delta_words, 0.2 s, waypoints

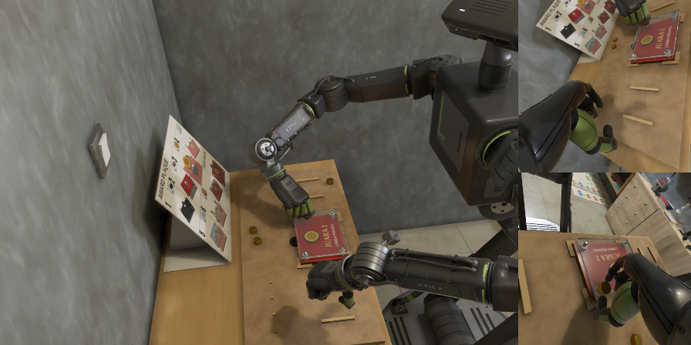R 5 946 1046, -1 100 -1, 72 0 -70, 17, tips 16 25 106, 17 68 108, 6 45 63, -10 43 56, -22 42 51. L 61 862 680, 0 100 1, 73 1 -69, 21, tips 17 -21 107, 17 -72 108, 6 -44 74, -10 -40 67, -22 -39 60. Base. Camera 992, -7 59 80, 99 11 0

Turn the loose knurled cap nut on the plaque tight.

R right 2 up 1 near 2 tipaway 1 ccw 28 open 1t500500500i500501500m500498508r500499504l500498505 L near 1 open 1t501500500m500500500r500500500l500500500 B500500500
